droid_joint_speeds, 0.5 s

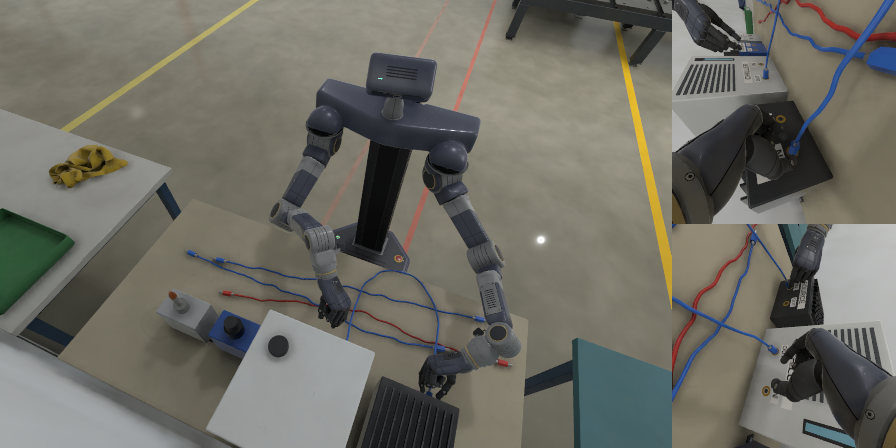R joints 3 66 -42 76 39 -75 -39, 631 37 130, 54 -14 -83, 27 96 1, 15, tips 15 25 125, 15 68 125, 6 43 74, -10 40 66, -22 39 60. L joints 47 69 -48 49 93 -71 -120, 687 360 72, 73 1 -68, -2 100 0, 15, tips 15 -25 124, 15 -67 125, 6 -42 68, -10 -41 61, -22 -40 55. Torso joints 465. Base. Camera 945 148 1058, -55 -19 -81, -37 93 4

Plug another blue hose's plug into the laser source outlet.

[0.29, -0.09, 0.03, 0.41, -0.17, -0.37, 0.41, 0.84, 0.000, 0.000, 0.000, 0.000, 0.000, 0.000, 0.000, 0.000, 0.000, 0.000, 0.000, 0.000, 0.000, 0.000, 0.000, 0.31, 0.03, -0.08, 0.67, -0.27, -0.03, 0.99, 0.84, 0.000, -0.003, 0.000, 0.000, 0.000, 0.000, 0.000, -0.001, 0.007, 0.000, 0.001, 0.004, 0.000, 0.001, 0.003, 0.000, 0.000, 0.000, 0.000]
